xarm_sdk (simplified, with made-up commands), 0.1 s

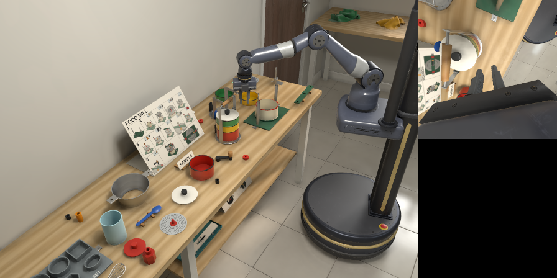R 624 260 247, 0 1 -100, -95 -31 0, 21. Base. Camera 224 1820 1182, 29 -76 -59, -94 -32 -5
arm.set_servo_cartesian([624.4, 260.4, 246.7, -179.9, 0.3, -71.7])
arm.set_gripper_position(165)
base.move(0.0, 0.0, 0.0)

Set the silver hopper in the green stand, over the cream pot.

arm.set_servo_cartesian([624.4, 261.3, 246.5, -179.9, 0.3, -71.7])
base.move(16.3, 63.3, -1.6)
